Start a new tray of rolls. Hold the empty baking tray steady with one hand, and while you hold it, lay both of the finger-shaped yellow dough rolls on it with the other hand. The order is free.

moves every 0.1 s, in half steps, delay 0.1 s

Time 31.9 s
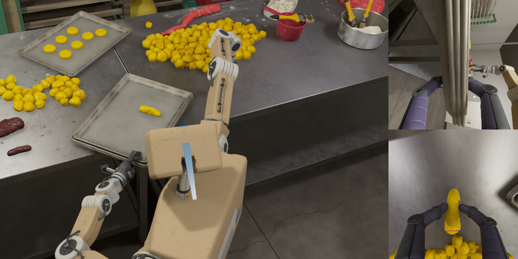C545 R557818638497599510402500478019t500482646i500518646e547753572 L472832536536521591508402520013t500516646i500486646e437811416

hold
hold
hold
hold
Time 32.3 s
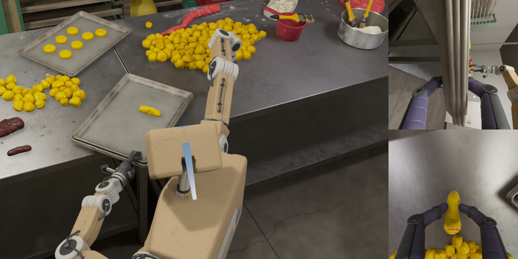C545 R557818638497599510402500478019t500482646i500518646e547753572 L472832536536521591508402520013t500516646i500486646e437811416

hold
hold
hold
hold
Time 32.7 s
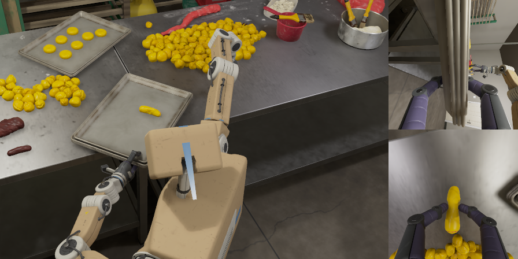C545 R557818638497599510402500478019t500482646i500518646e547752572 L472832536536521591508402520013t500516646i500486646e437811416

hold
hold
hold
hold
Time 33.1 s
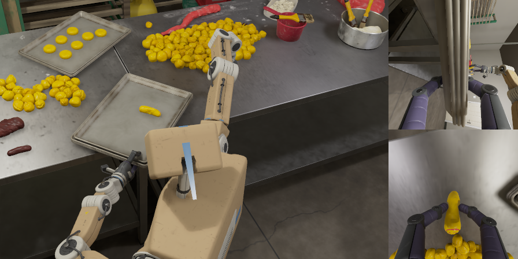C545 R557818638497599510402500478019t500482646i500518646e547753572 L472832536536521591508402520013t500516646i500486646e437811416

hold
hold
hold
hold
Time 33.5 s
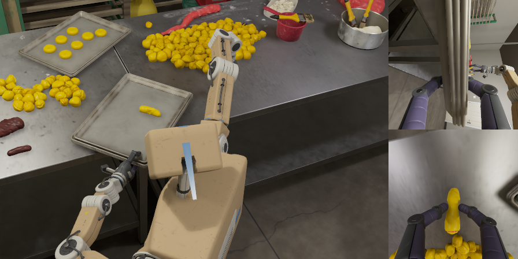C545 R557818638497599510402500478019t500482646i500517646e547753572 L472832536536521591508402520013t500516646i500486646e437811416

hold
hold
hold
hold
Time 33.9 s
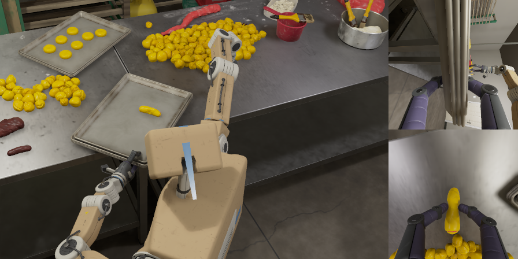C545 R557818638497599510402500478019t500482646i500517646e547753572 L472832536536521591508402520013t500516646i500486646e437811416

hold
hold
hold
hold
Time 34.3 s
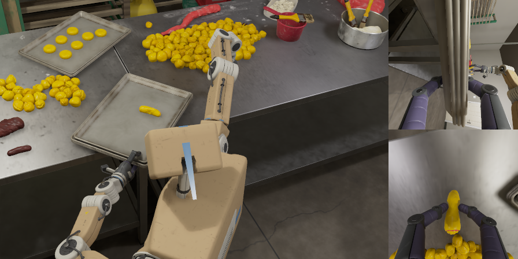C545 R557818638497599510402500478019t500482646i500517646e547753572 L472832536536521591508402520013t500516646i500486646e437811416

hold
hold
hold
hold
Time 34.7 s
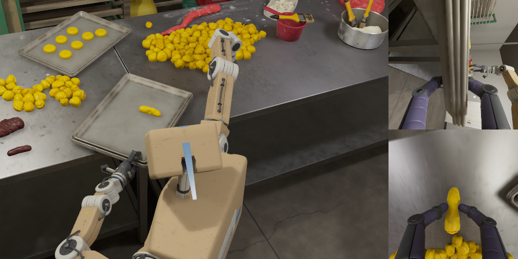C545 R557818638497599510402500478019t500482646i500517646e547753572 L472832536536521591508402520013t500516646i500486646e437811416

hold
R489482490500492500500
R474466485500482500500
R457452480500474500500
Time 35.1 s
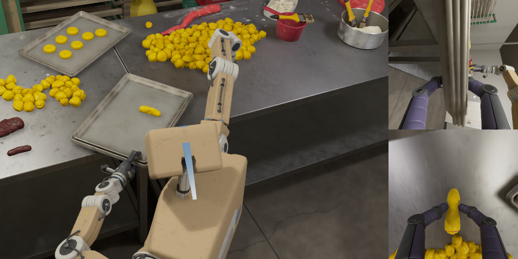C545 R556817638497599510403500476018t500482646i500517646e546752571 L472832536536521591508402520013t500516646i500486646e437811416

R443452476500470500500
R430462470500468500500
R420474465500464500500
R413482462500462500500
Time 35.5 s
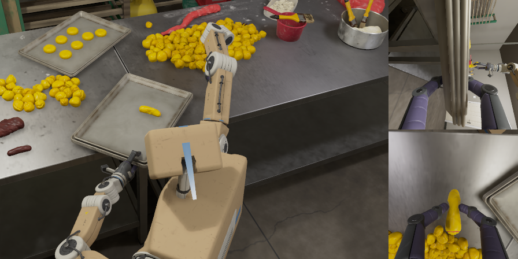C545 R545809634496599510410500457018t500482646i500517646e543743567 L472832536536521591508402520013t500516646i500486646e437811416

R411490463499462503500
R411494463499462503500
R411496463498462501500
R411494463500462500500
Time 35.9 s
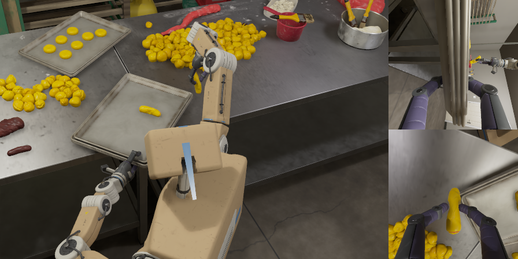C545 R526807627493599508425500434018t500482646i500517646e541736563 L472832536536521591508402520013t500516646i500486646e437811416

R410496461499462503500
R410494461499462503500
R411498463499464503500
R418508466501466502500
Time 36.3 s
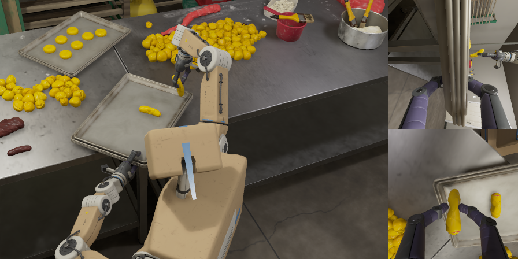C545 R507807620492599506445500416018t500482646i500517646e536733561 L472832536536521591508402520013t500516646i500486646e437811416

R427520470501470502500
R451540481498482501500
R472556493
R480558503
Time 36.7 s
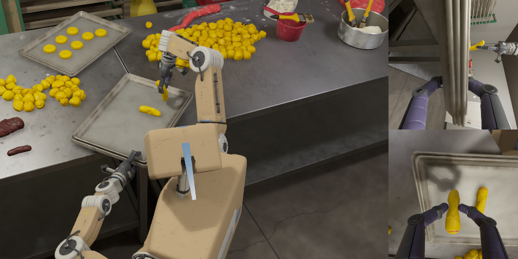C545 R492811615491600504463500407018t500482646i500517646e529734561 L472832536536521591508402520013t500516646i500486646e437811416

R482546504
R486536504
R493526500
R497512499
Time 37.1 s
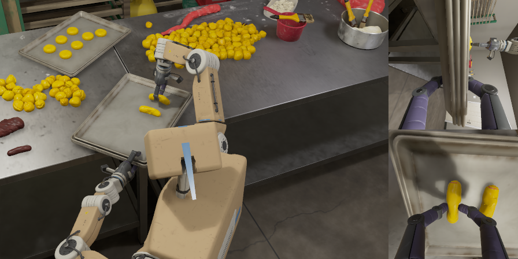C545 R488823616491600503463499407018t500482646i500517646e527740565 L472832536536521591508402520013t500516646i500486646e437811416

hold
hold
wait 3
R502496499
hold
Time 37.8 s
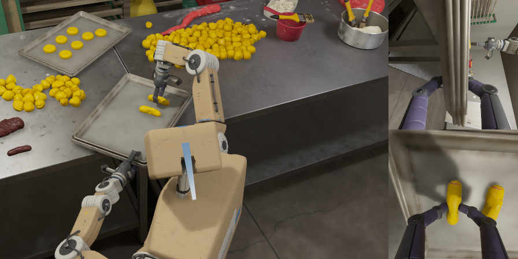C545 R487825616490599503463499407018t500482646i500517646e527741565 L472832536536521591508402520013t500516646i500486646e437811416

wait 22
Li500508497
hold
hold
hold
hold
hold
hold
hold
Ri500498500
Rt500501500i500499500
Rt500496500i500504500
Rt500492501i500508501
Rt500492500i500508501
hold
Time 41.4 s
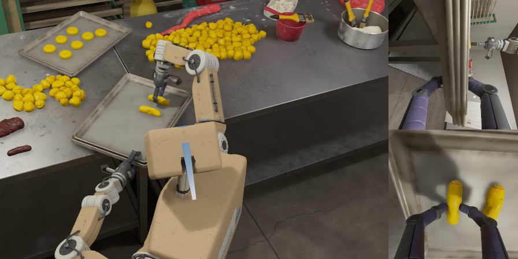C545 R487825617490599503463499407025t500479646i500520646e527741565 L472832536536521591508402520013t500516646i500486646e437811416

hold
hold
Rt500498500i500503500
R503484498t500490500i500510500
R503466498
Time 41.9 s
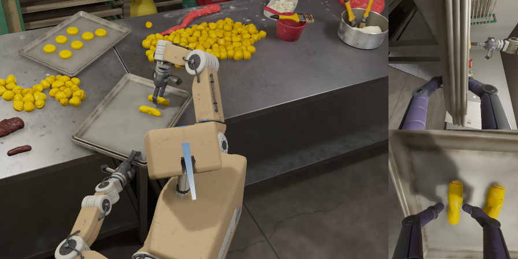C545 R487824617490599503463499407038t500472646i500527647e527741565 L472832536536521591508402520013t500516646i500486646e437811416

R504444495
R504428491
R507416484
R511412477i500501500 Lt500493497
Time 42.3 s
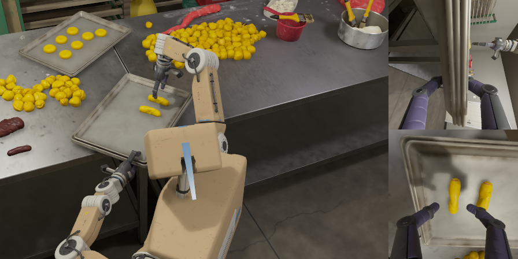C545 R488813616490599503463500407054t500464646i500535647e526737562 L472832536536521591508402520013t500516646i500486646e437811416

R516420469 Lt500497499i500503499
R516430464500500500500 Lt500501500i500499500
R515446467 Lt500502500i500497500
R515454472 Lt500504500i500495500
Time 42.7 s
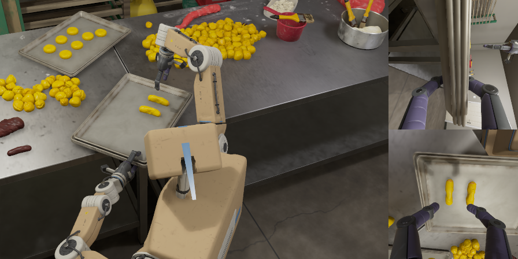C545 R490798610489599504463500407055t500464646i500535647e528728555 L472832536536521591508402520016t500518646i500485646e437811416

R511468479 Lt500513500i500487500
Lt500511500i500492501
L498490489t500511500i500488501
L493484476t500511500i500485500
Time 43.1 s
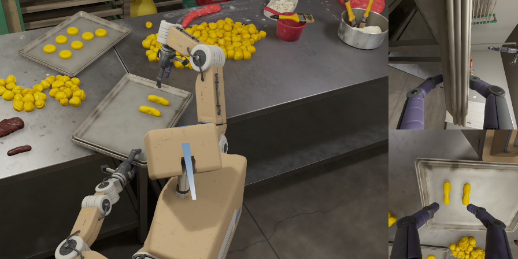C545 R492793607490599504463500407055t500464646i500535647e530725552 L472832536536521591508402520038t500529646i500475647e437811416

L486482459t500509500
L482484448
L479488435
L476492430
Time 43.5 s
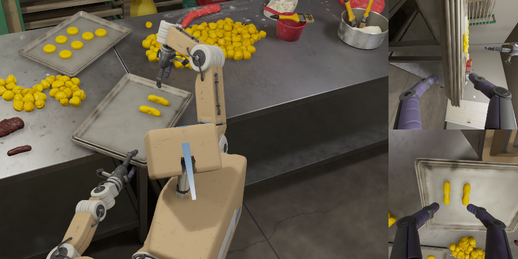C545 R492793607490599503463500407055t500464646i500535647e529725552 L469830527535521591508402520061t500539646i500461646e432811409

L476492430
L477492436
L480494444
L483496454
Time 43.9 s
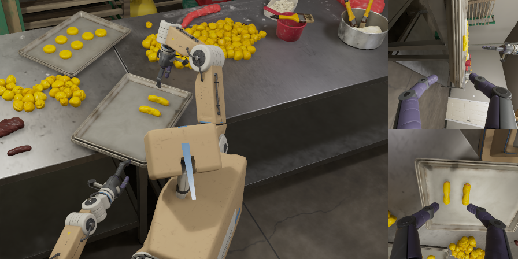C545 R492793607490599503463499407055t500464646i500535647e529725552 L463828514535521591508402520062t500539646i500461646e426811396

L490496469
L498496485
hold
hold
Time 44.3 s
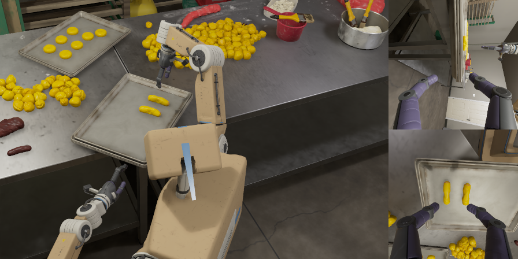C545 R492793607490599503463500407055t500464646i500535647e529725552 L461828509536521591508402520062t500539646i500461646e424811390

hold
hold
hold
hold
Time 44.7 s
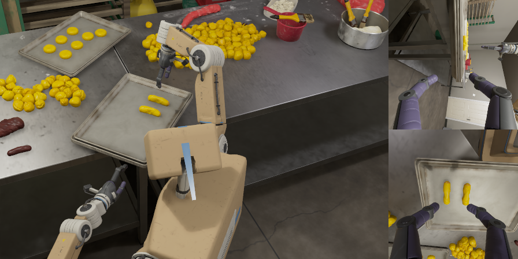C545 R492793607490599503463500407055t500464646i500535647e529725552 L461828509536521591508402520062t500539646i500461646e424811390

hold
hold
hold
hold
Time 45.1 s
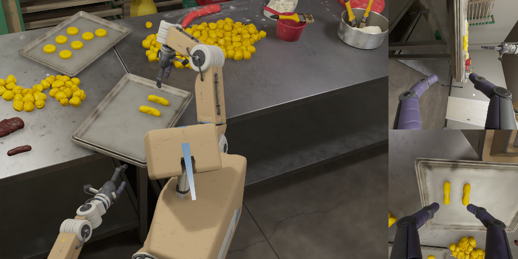C545 R492793607490599504463500407055t500464646i500535647e529725552 L461828509536521591508402520062t500539646i500461646e424811390

done
